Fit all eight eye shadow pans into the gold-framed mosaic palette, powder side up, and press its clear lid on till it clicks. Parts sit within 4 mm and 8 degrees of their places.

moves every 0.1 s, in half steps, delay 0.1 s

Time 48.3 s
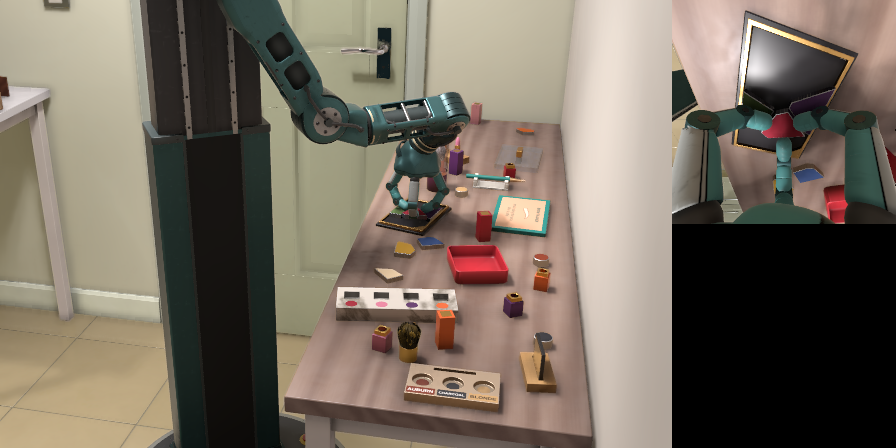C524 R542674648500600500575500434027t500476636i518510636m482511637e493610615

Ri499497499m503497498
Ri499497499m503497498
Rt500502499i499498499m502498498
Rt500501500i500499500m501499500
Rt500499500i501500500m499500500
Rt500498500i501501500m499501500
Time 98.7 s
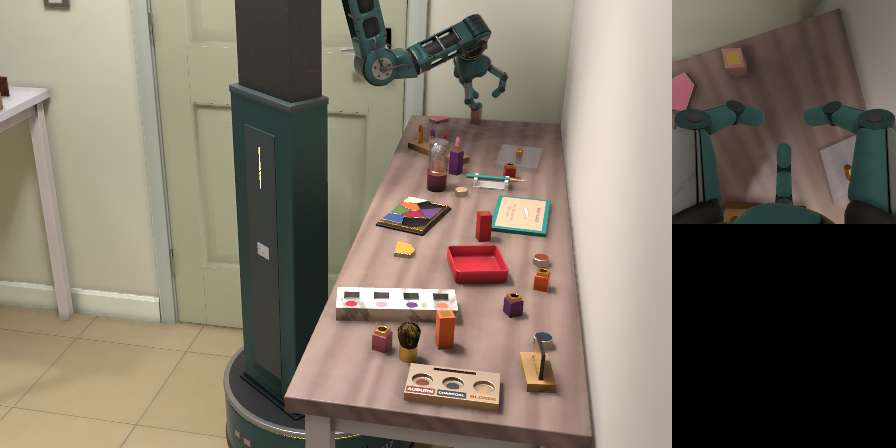C524 R598655796536591520542504409049t500467637i528516638m472516637e525619746

R436524589508562542500
R433528586502566542500
R434532578497566536500
R439538565492564529500
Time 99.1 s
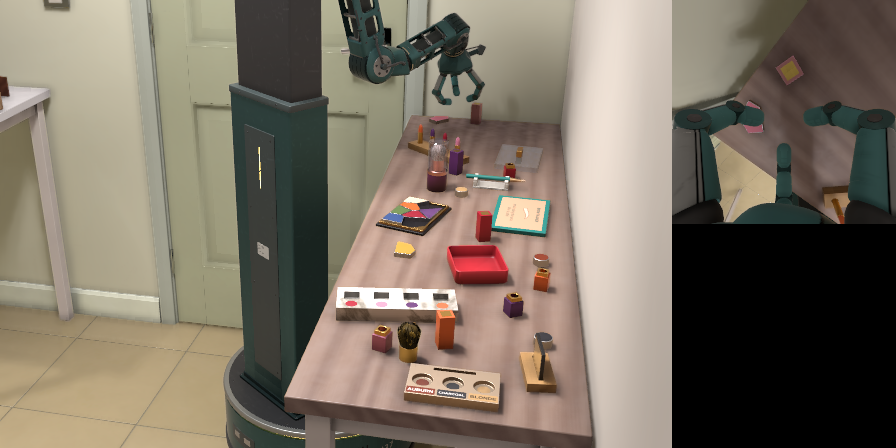C524 R584660815514598512494513401049t500467637i528516638m472516637e522619751

R452538549490556523500
R468536534489546517500
R481530518493532509500
R490522508496520506500
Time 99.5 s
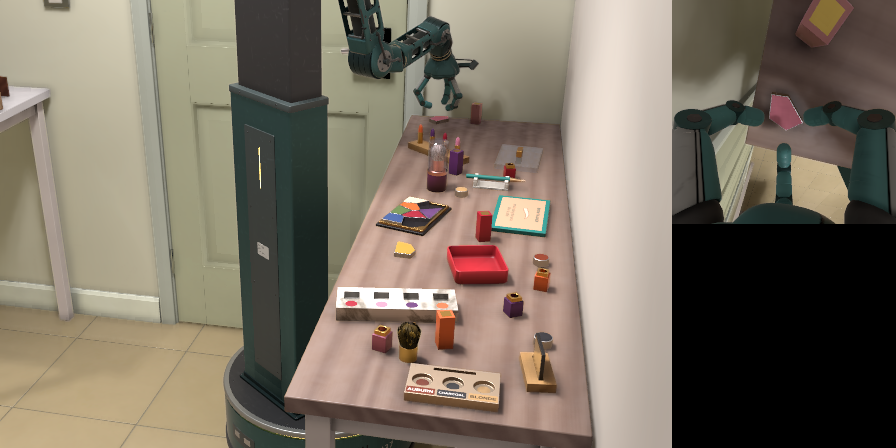C524 R574669824502600501456502410049t500467637i528516638m472516637e522617758

R496512501499510503500
hold
hold
hold
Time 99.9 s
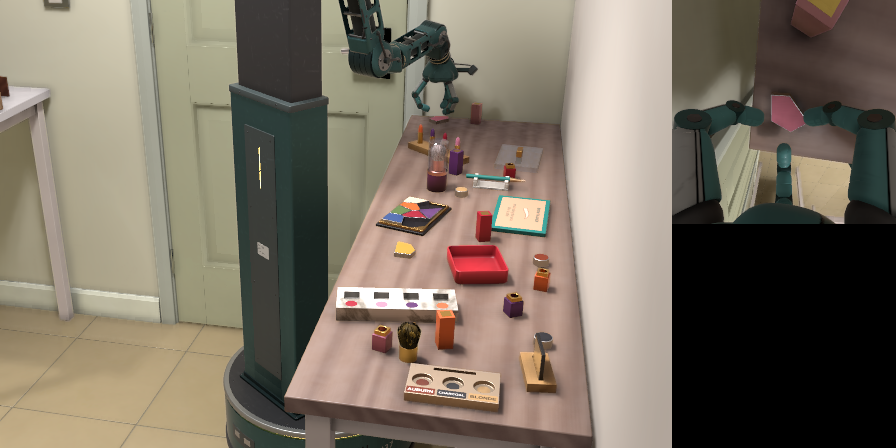C524 R574671824500600500450500413049t500467637i528516638m472516637e522617759

R500514500
R499528498
R499528498
R500518500
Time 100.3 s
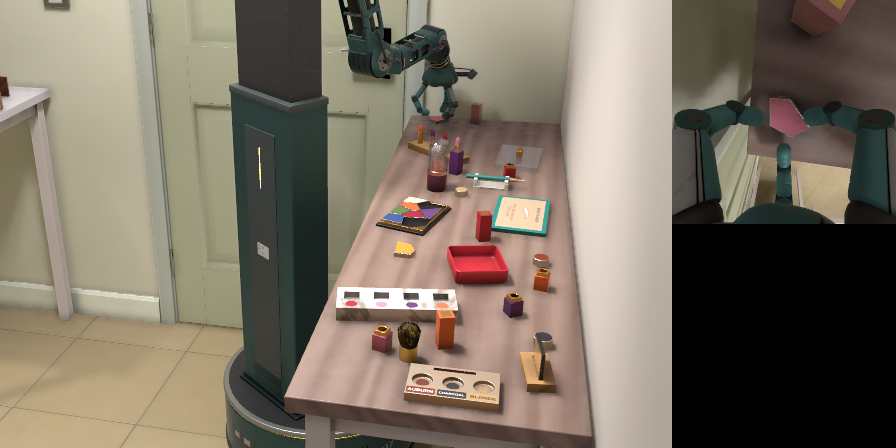C524 R573675824500600500450500413049t500467637i528516638m472516637e522617759

R500510500
R500506500
hold
hold
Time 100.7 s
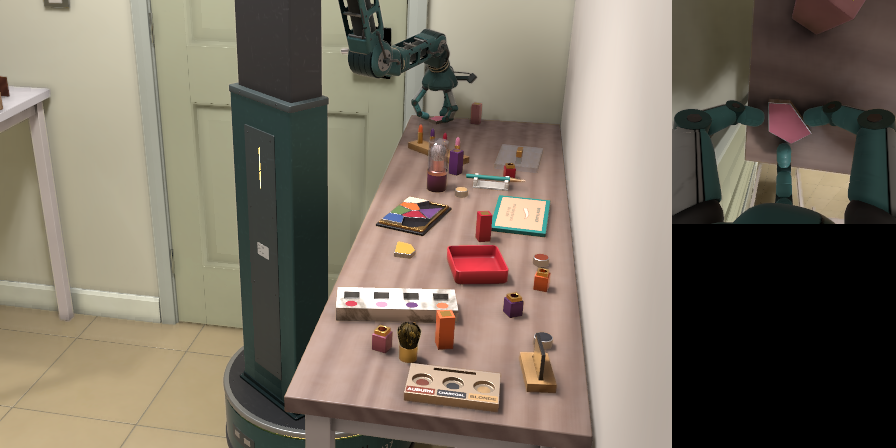C524 R573677824500600500450500413049t500467637i528516638m472516637e522617759

hold
Rt500505499i496498499m504498499
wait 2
Rt500504500i495497500m505497500
Rt500506500
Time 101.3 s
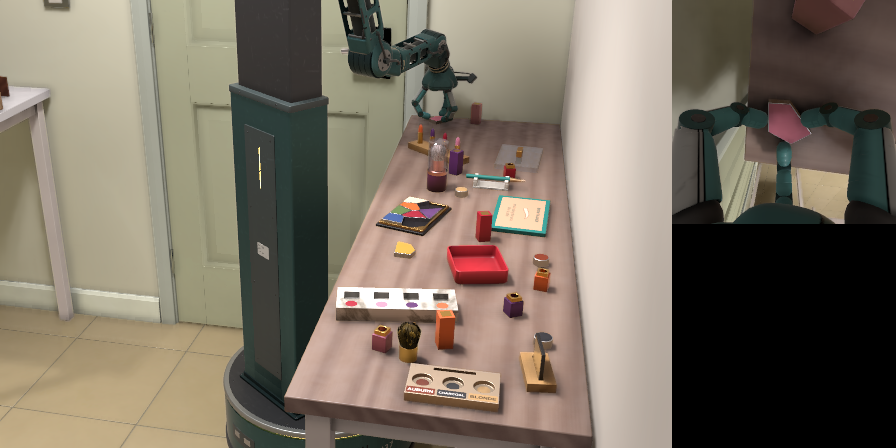C524 R573677824500600500450500413041t500472636i525514637m476514636e522617758

Rt500501500i499499499m501500500
Rt500503498i496498497m503498497
Ri494497496m504498497
R500492500t500504498
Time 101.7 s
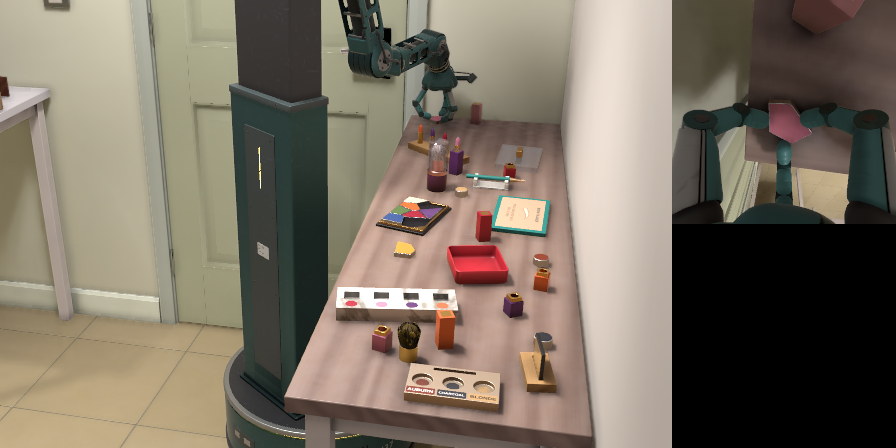C524 R573677824500600500450500413039t500473637i525514637m477513637e522617759

R501476497502500499500
R509454490508502493500
R520436479518504485500
R530428462524504478500
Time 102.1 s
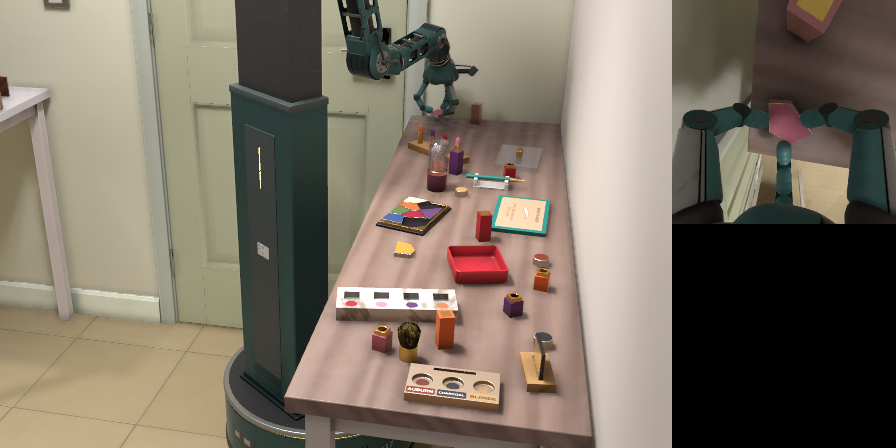C524 R575670823504600504449506414039t500473637i525514637m477513636e521618757

R545426444525506475500
R554430429521506472500
R557440422519506471500
R557452415514508471500
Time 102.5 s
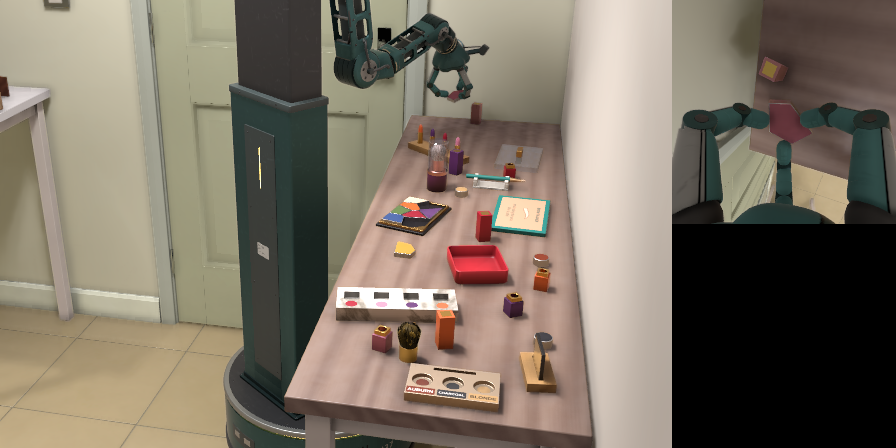C524 R585654811523595521450530419039t500473637i525514637m477513636e513620746

R555458410508508471500
R551464405504510473500
R545468401501510474500
R539472397497510475500
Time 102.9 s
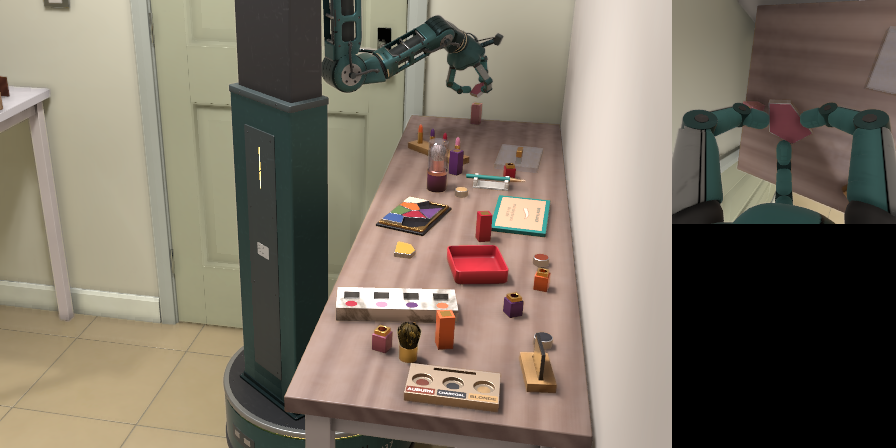C524 R597645791544586525452546425039t500473637i525514637m477513636e505621740

R536476394492510480500
R530480391489512483500
R522482391487512484500
R514486389486512486500
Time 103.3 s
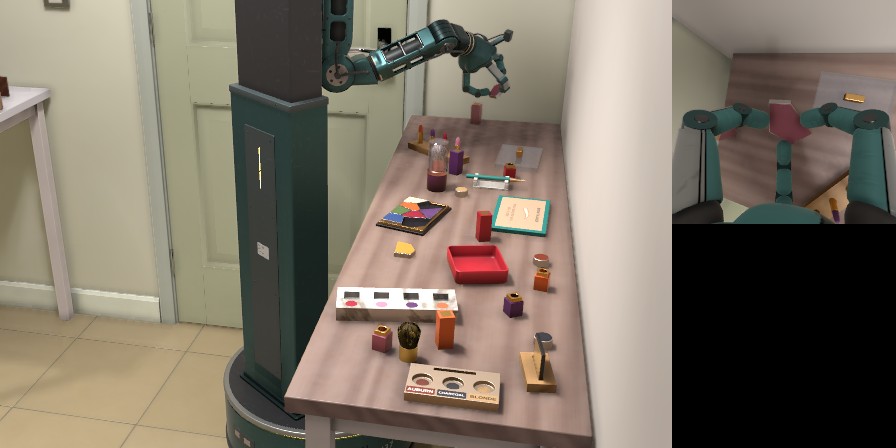C524 R605639764559579515454548426039t500473637i525514637m477513636e499621740

R510488389484512491500
R503490387483512494500
R495492388481514497500
R488496387481514501500m504499498
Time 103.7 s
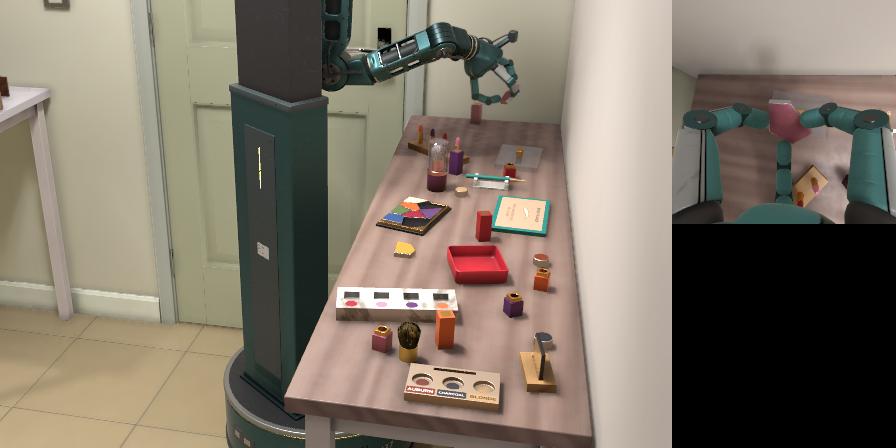C524 R606637742564577502451543425039t500473637i525514637m477513636e499620741

R480498390482514503500m504499498
R474500390481514505500m504499498
R468502390482512509500m504499498
R460504393484512513500m504499498
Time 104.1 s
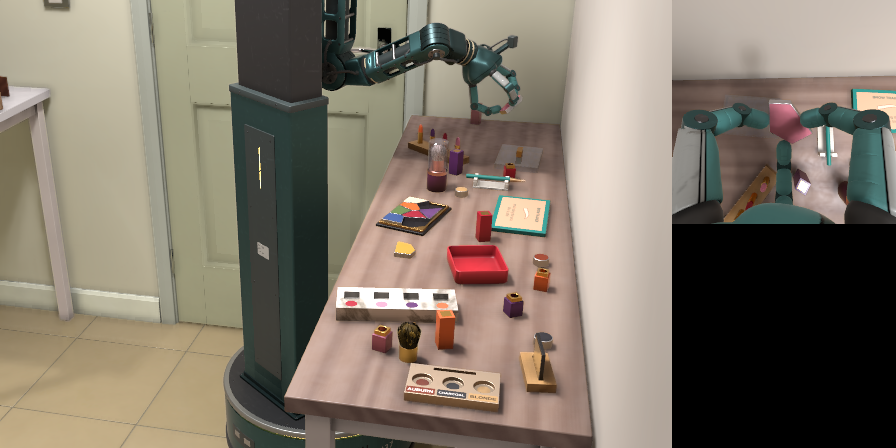C524 R601637718562577486442532425039t500473637i525514637m477513636e501621743

R453508396487514516500m504499498
R448512400488514520500m504499498
R443516404492512523500m504499498
R436520409495512526500m504499498
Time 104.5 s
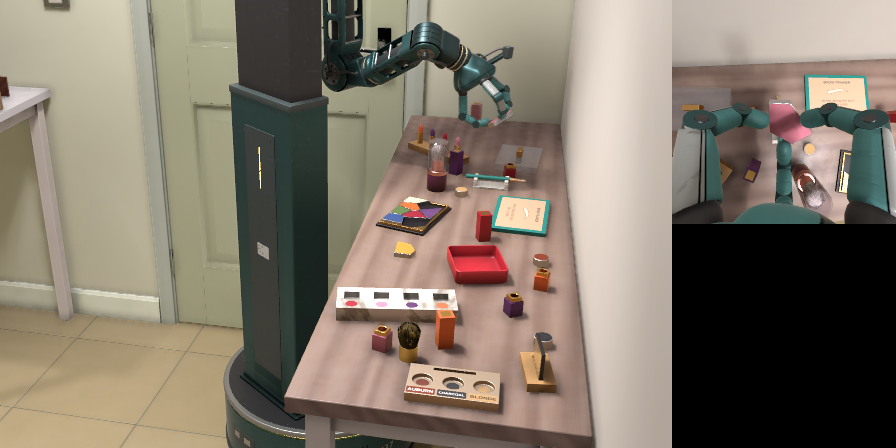C524 R590639695550582474433518428039t500473637i525514637m477513636e505621741

R429524412499512526500m504499498
R427528417502510527500m504500498
R423534425507510529500m504500498
R422544432514510531500m504500498
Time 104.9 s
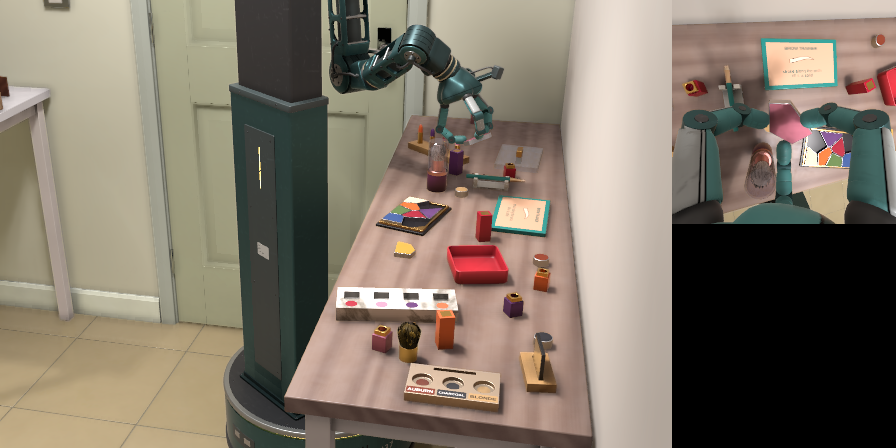C524 R574645677532590471426505433039t500473637i525514637m477513636e510620734

R420554439518508529500m504500498
R426562449522506528500m504500499
R437570460525506525500m504500499
R454570471525506520500m504500499
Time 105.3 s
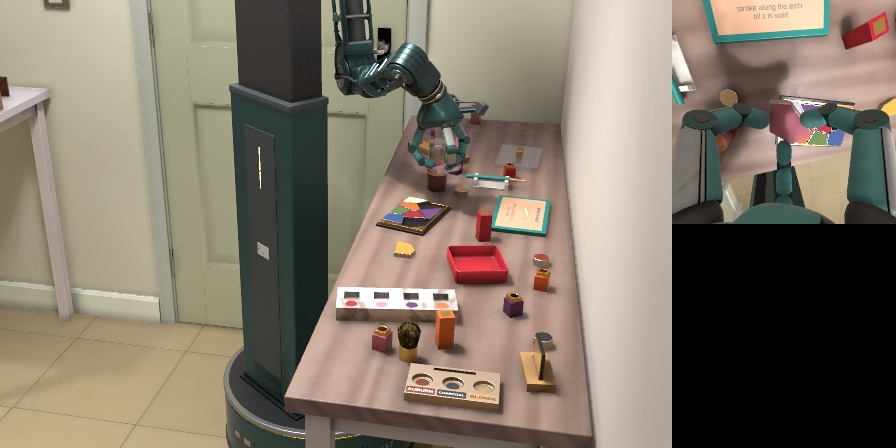C524 R557657665512598484422499437039t500473637i525514637m477513636e513619723

R474562482521504515500m504500498
R486550492515504511500m504500498
R495536498509502507500m504500498
R500520500m504500499
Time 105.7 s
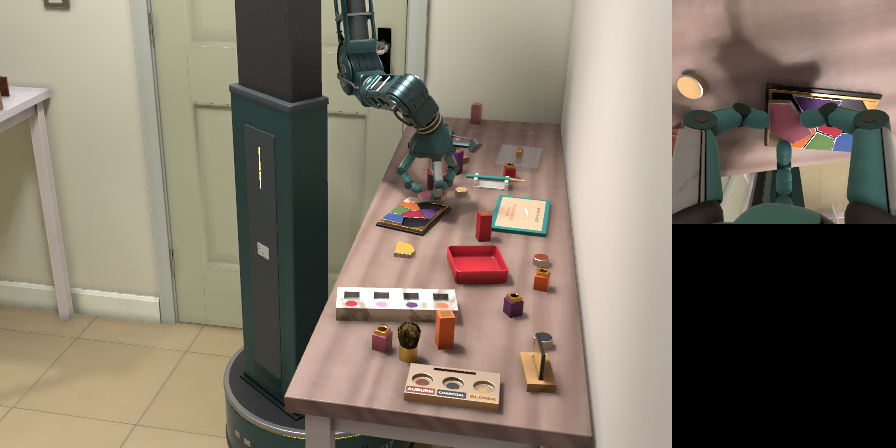C524 R551670662501600499420500440039t500473637i525514637m477513636e515617715

R500508500501500502500m504500499
Rm504500499
R500498500m504500498
Rm504500498
R501500502500504500500m504500498
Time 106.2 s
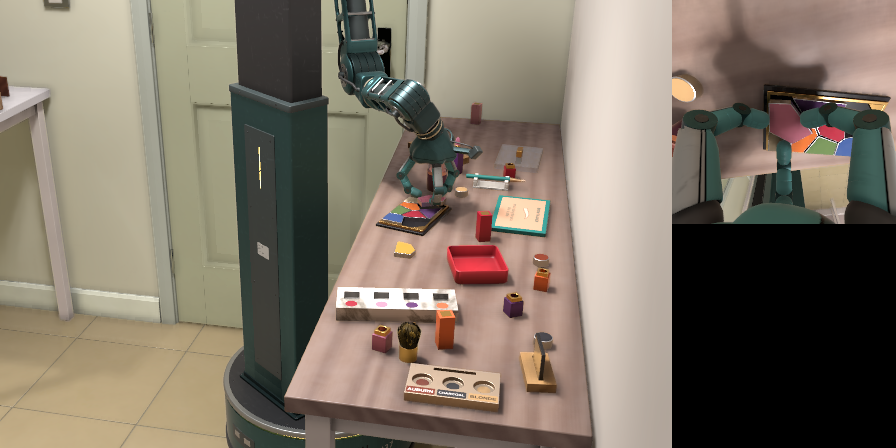C524 R551671662500600500420500440039t500473637i525514637m477513637e515616714

R501504502500510500500m504500499
R501504502500510500500m504500499
R500504500m504500499
R500504500m504500498
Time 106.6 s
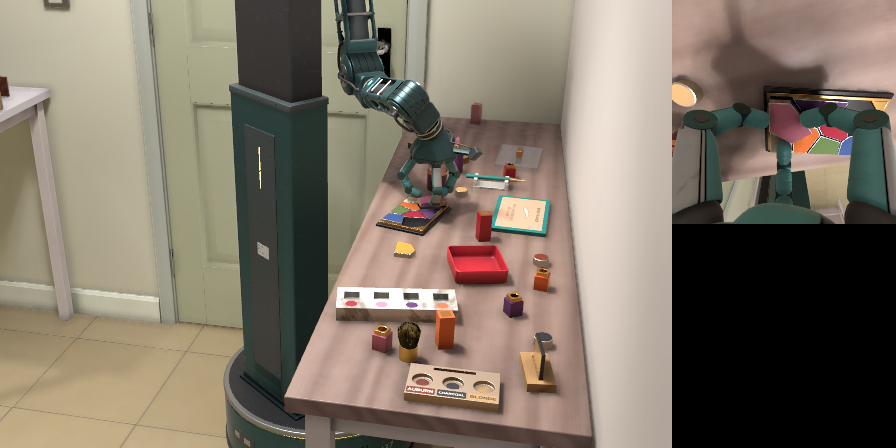C524 R551672662500600500417500444039t500473637i525514637m477513637e515616715

R500508500m504500498
R500508500m504500498
Rm504500498
R500502500m504500498
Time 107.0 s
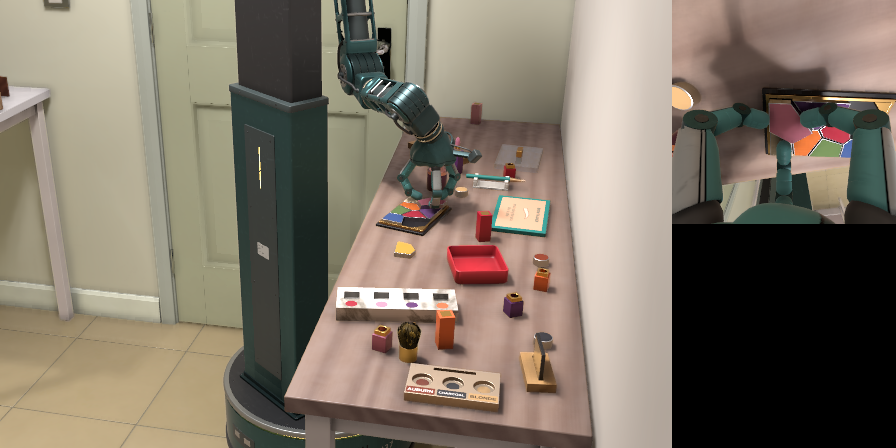C524 R551673662500600500417500444039t500473637i525514637m477513637e515616715

Rm504500499
Rm504500499
Rm504500499
Rm504500498
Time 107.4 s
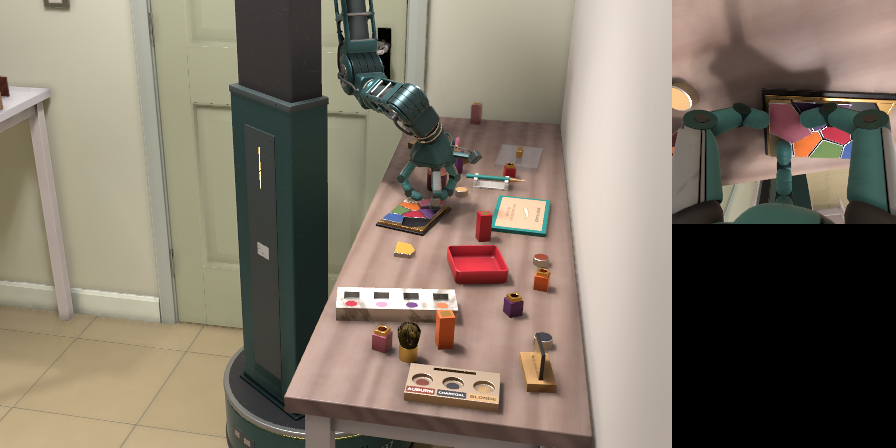C524 R551674662500600500417500444039t500473637i525514637m477513637e515616715

Rt500502499i497498499m502500499
Rt500501500i499500500m501500500
Rt500499500i501500500m499501500
Rt500498500i502501500m498501500
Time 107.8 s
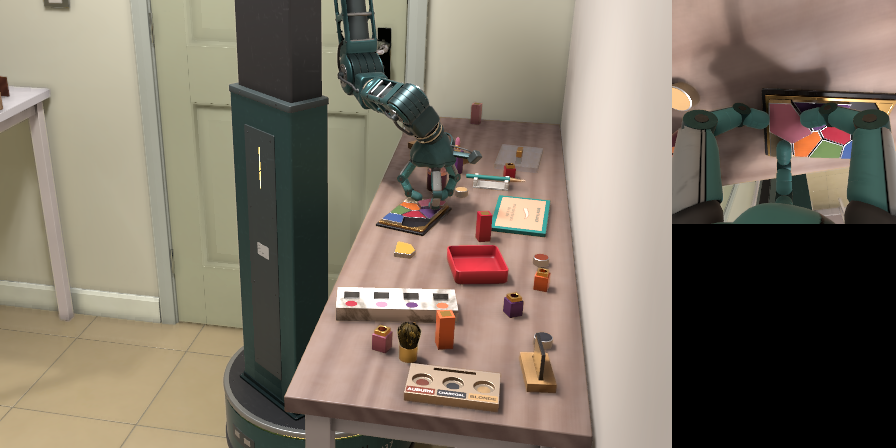C524 R551674662500600500417500444039t500473637i525515637m477513637e515616715

Rt500497500i503502500m497502500
Rt500497500i502501500m497502500
hold
hold
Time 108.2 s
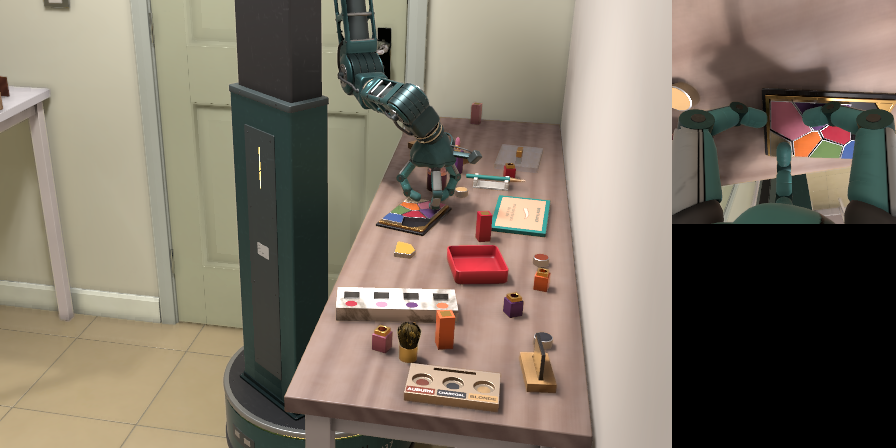C524 R551674662500600500417500444045t500470637i527516637m474515637e515616715

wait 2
R499486498497500499500t500498500m499501500
R496474495494498496500
R495474493486496491500
R494478490475494486500
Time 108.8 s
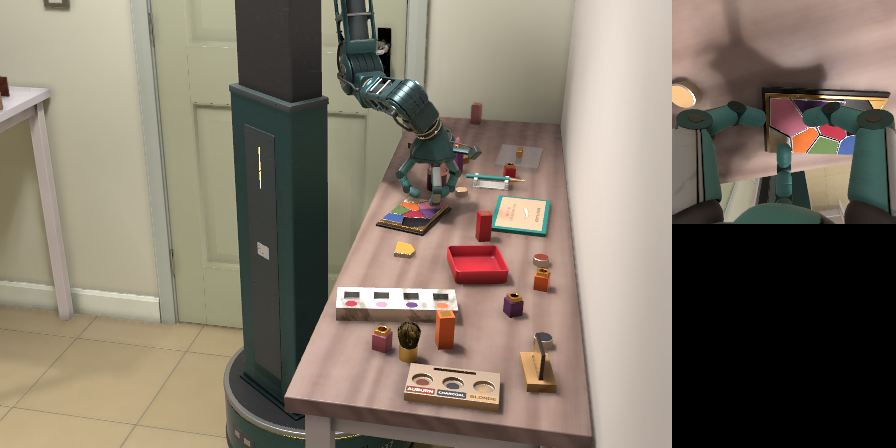C524 R551671661501600498417500444047t500468637i527516637m472516637e515617715

R492478486466490485500
R489478478460484486500
R487480473457476489500
R486480465455470494500
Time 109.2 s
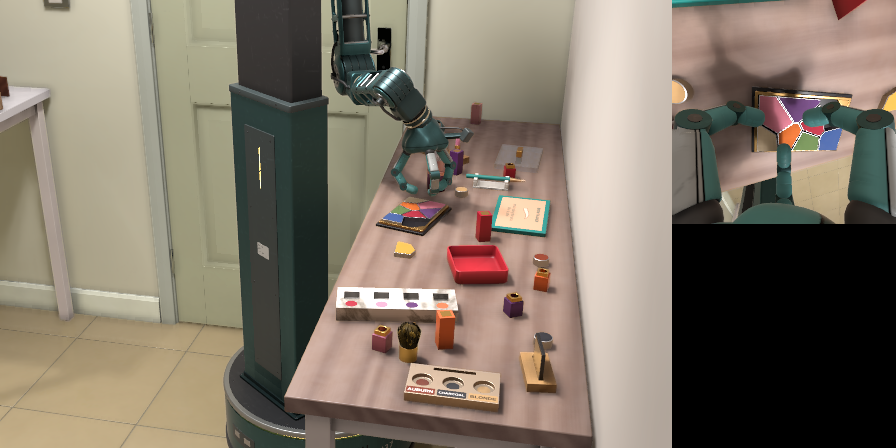C524 R550666658513596475422494438048t500468637i527516637m472516637e511619724

R484482455451458506500
R481484447449448518500
R481486445452440532500
R483488446458436542500
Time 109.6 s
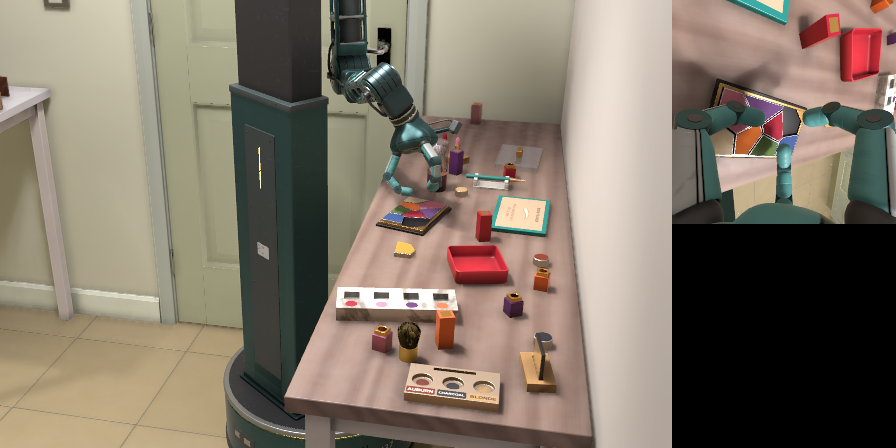C524 R546662648522583448444467424048t500468637i527516637m472516637e509620727

R485492452468436549500
R487494456476438553500
R488496458478440554500
R488500459483438556500
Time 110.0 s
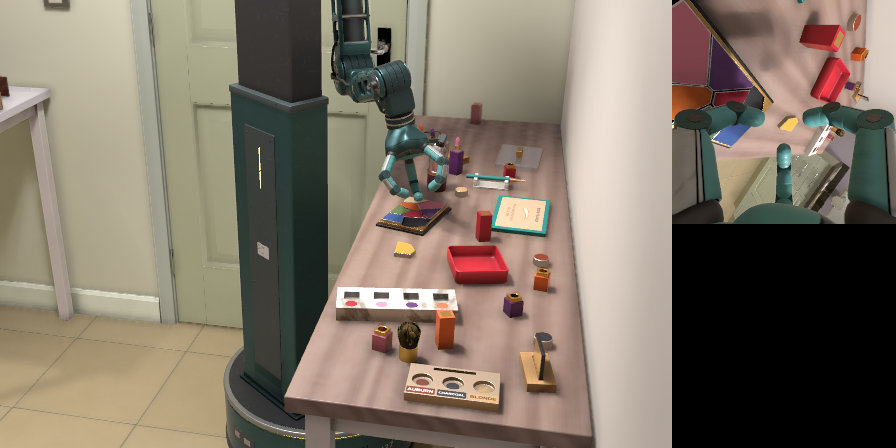C524 R543660637522576439499437422048t500468637i527516637m472516637e512618720

R490500463486438557500
R491500465490438556500
R489502466492438557500
R489502468496436555500
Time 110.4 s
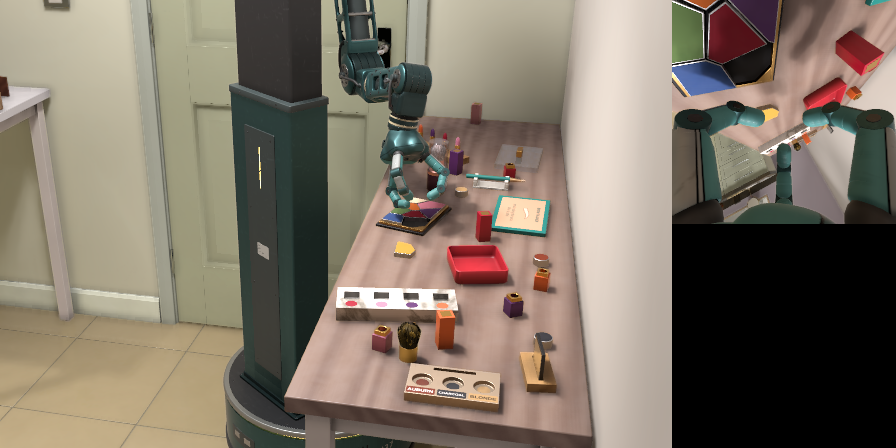C524 R540660628519578440557442443048t500468637i527516637m472516637e516616714

R490504469500434554500
R490504469501434551500
R491506471504432550500
R492506473508430548500
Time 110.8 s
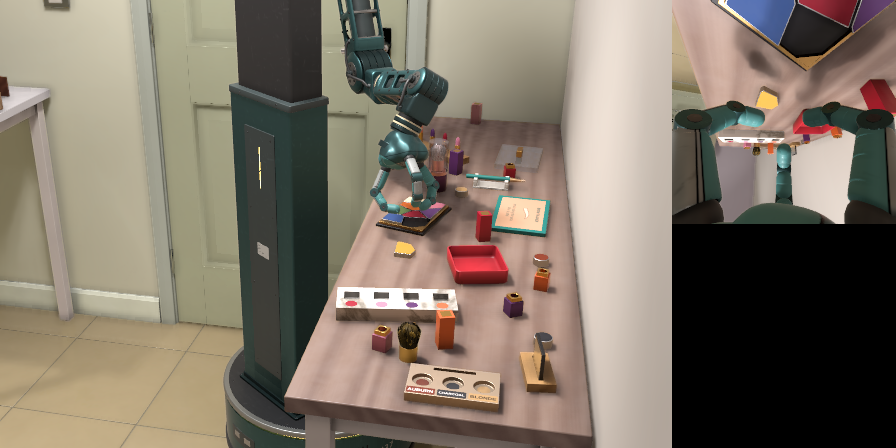C524 R538661621515584447594472482048t500468637i527516637m472516637e520614709

R492508475511428545500
R492508475512426542500
R493510477515424537500
R493512477518422534500
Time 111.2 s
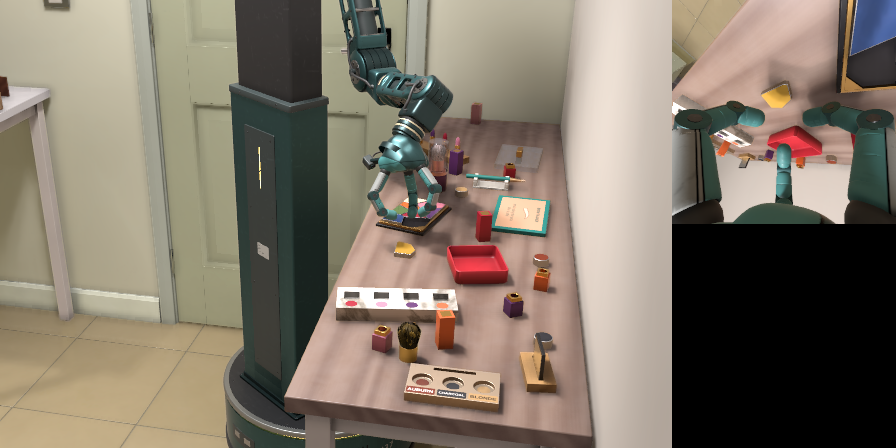C524 R536663616510592461594505534048t500468637i527516637m472516637e521612705

R492514480519420531500
R493516481521420526500
R495516483523424521500
R497516486522428517500
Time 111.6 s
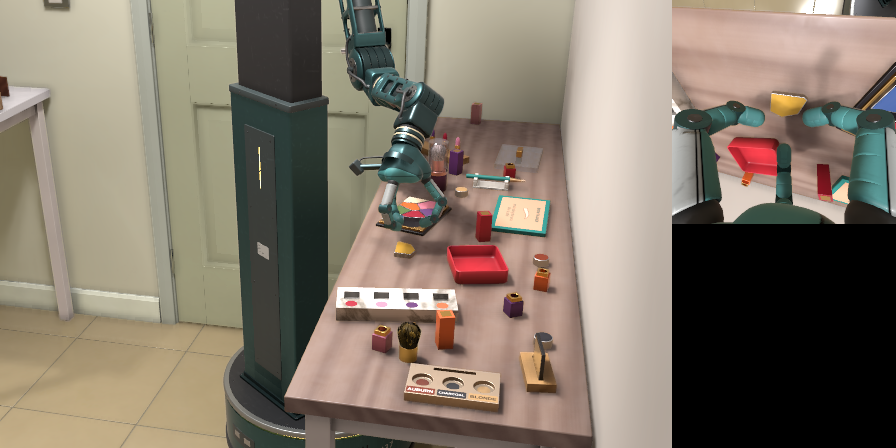C524 R534666612505598480556514582048t500468637i527516637m472516637e520610700

R496514491520438512500
R496512495516452509500
R499510498510468505500
R500510500507482502500
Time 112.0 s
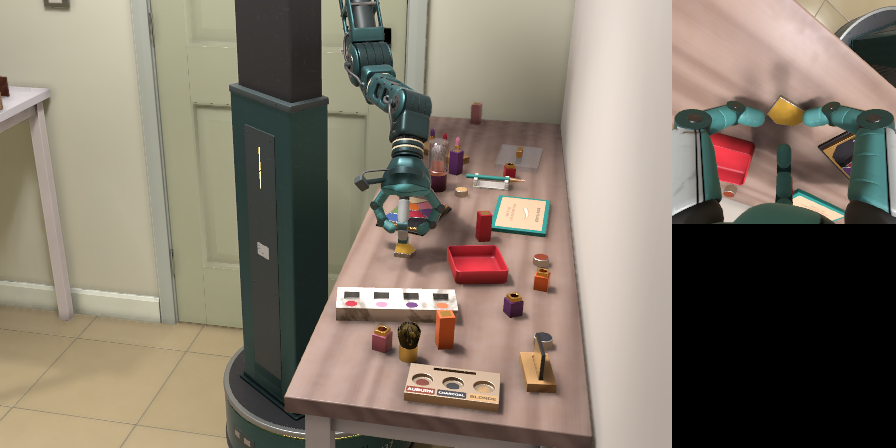C524 R534669610501600497512503599048t500468637i527516637m472516637e519605693

R500506500504492500500
hold
hold
R498516501
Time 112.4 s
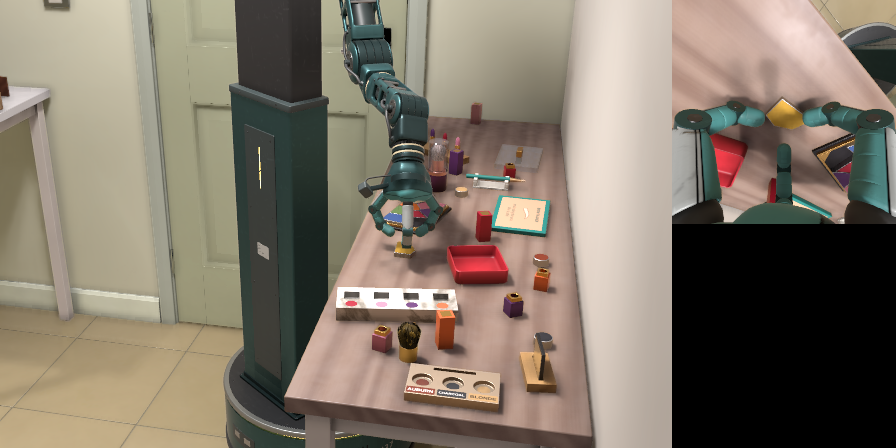C524 R534671610500600500504500600048t500468637i527516637m472516637e519604691

R498530501
R498528501
R500518500
R500512500
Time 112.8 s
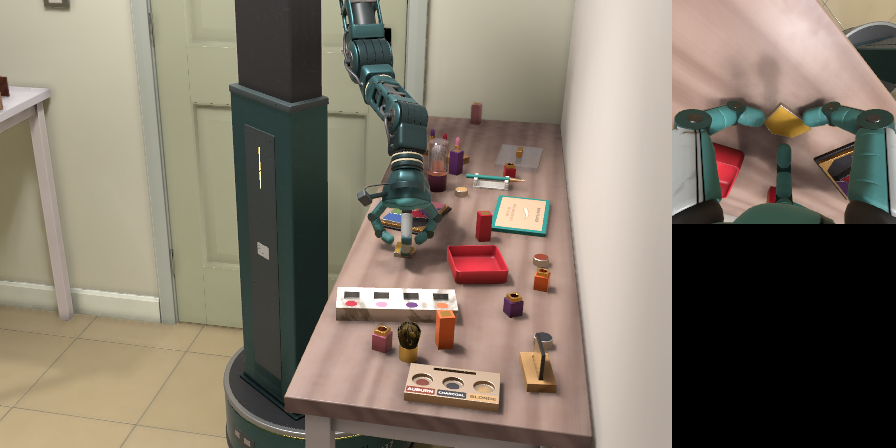C524 R534675610500600500504500600048t500468637i527516637m472516637e519603690

hold
R500502500
hold
hold
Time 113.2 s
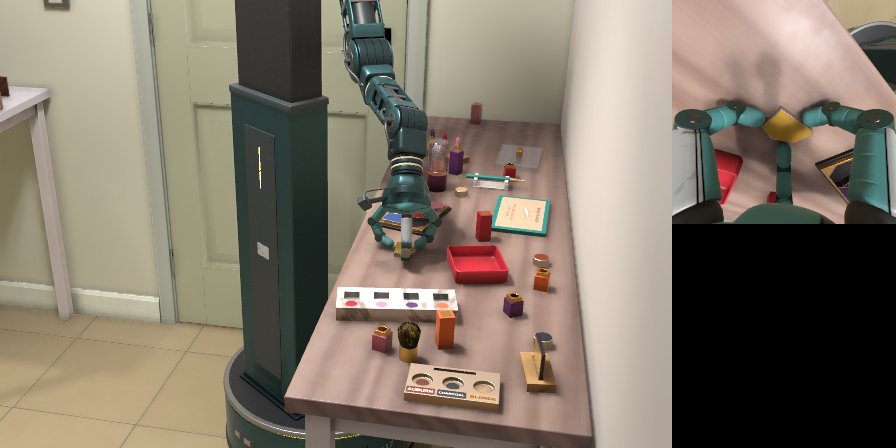C524 R534677610500600500504500600048t500468637i527516637m472516637e519603689

hold
Rt500505500i497498500m504498500
hold
Ri496498500m505497500
Rt500506500i495497500m505497500
Ri495497500m505497500
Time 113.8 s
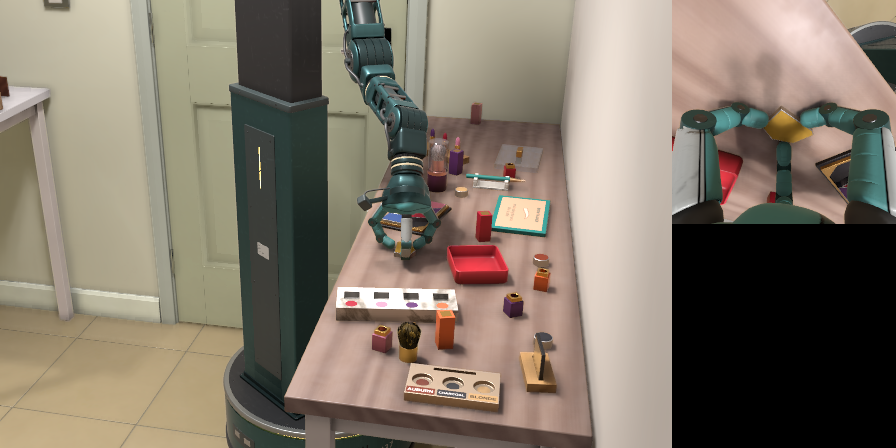C524 R534677610500600500504500600040t500472637i525514637m476514637e519603689

Rt500499500i495497500m502499500
Rt500501498i496498497m503498497
Rt500503497i494497495m506497496
R501494502t500503498i495497496
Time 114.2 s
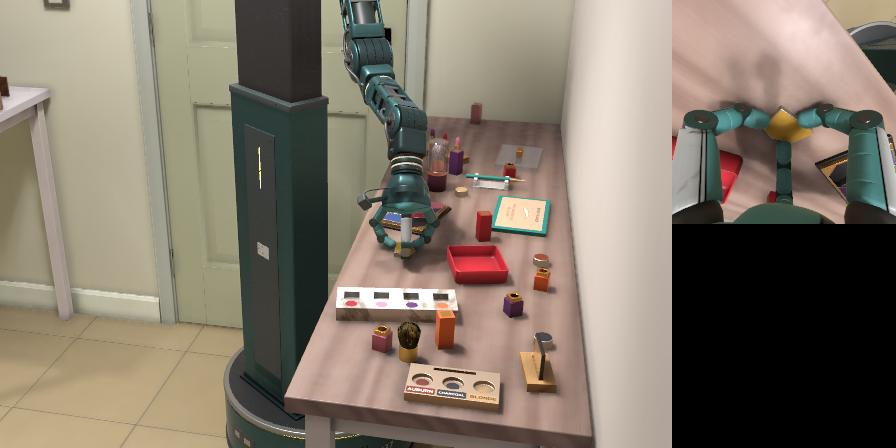C524 R534677610500600500504500600036t500474636i523513638m477513637e519603689

R501476502497504499500
R503460507490518497500
R502448516485540495500
R505442530482558492500
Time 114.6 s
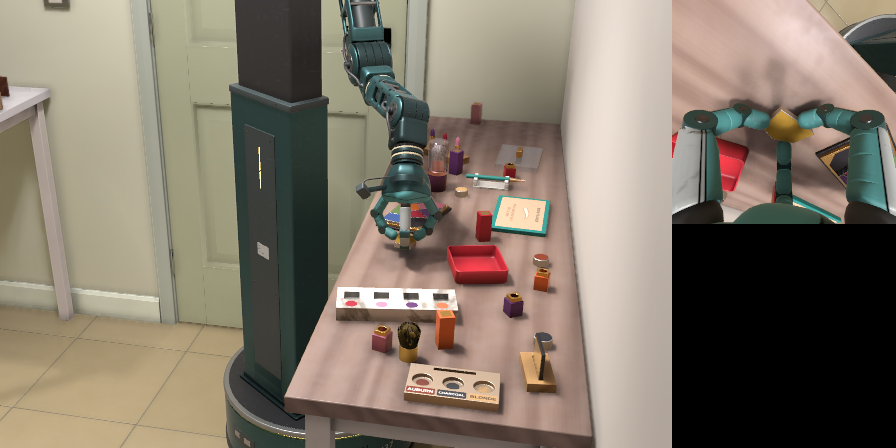C524 R534671611501600496514504599036t500474636i523513637m477513637e518606693

R509438544482568488500
R512446558489574487500
R514460568497578486500
R517482575503578486500
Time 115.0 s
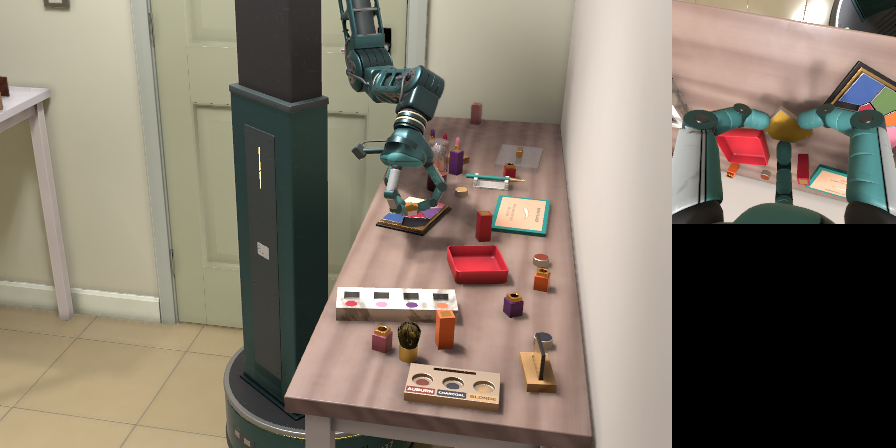C524 R536659621505598483561511578036t500474636i523513637m477513637e520612704

R517504577510576487500
R516526569516574492500
R514544552520568496500
R509550533522560500500
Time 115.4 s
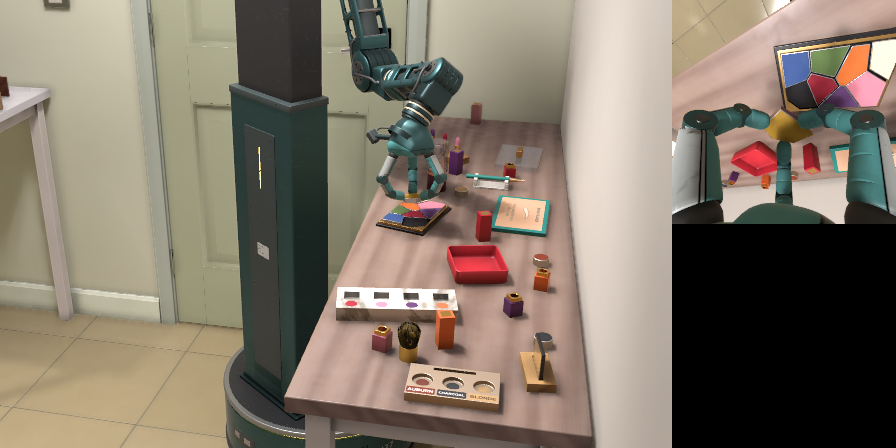C524 R539661636504599487594501534036t500474636i523513637m477513637e523613708

R505548517520548503500
R502538506516534502500
R501528502510520503500
R499516503504510500500
